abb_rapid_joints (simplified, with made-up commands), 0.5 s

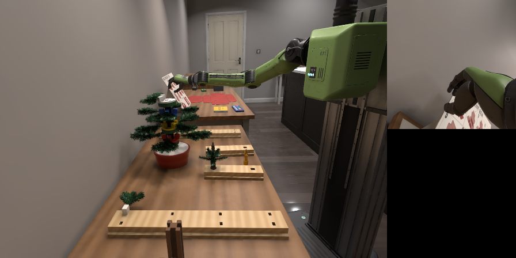R joints 13 65 73 -25 44, 566 -707 974, 45 -60 -66, 70 -23 68, 26, tips 15 26 125, 24 67 125, 6 67 125, -10 41 66. Torso joints 620. Base. Camera 721 674 1170, -19 -93 -32, -98 21 -5
MoveAbsJ [12.9,64.5,72.6,-25.4,44.1], v10, fine, tool0;
g_MoveTo 26.1;
Set_thumb [14.9,26.2,124.7];
Set_index [23.7,67.4,125.2];
Set_middle [6.1,67.3,125.2];
Set_ring [-10.0,40.5,65.9];
Set_torso [620.0];
Set_base [0.0,0.0,0.0];

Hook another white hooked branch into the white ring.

MoveAbsJ [29.6,46.7,64.0,-42.8,18.9], v200, fine, tool0;
Set_thumb [15.1,26.6,124.7];
Set_index [23.6,67.0,125.1];
Set_middle [6.0,66.8,125.1];
Set_ring [-9.9,40.5,66.0];
Set_torso [626.3];
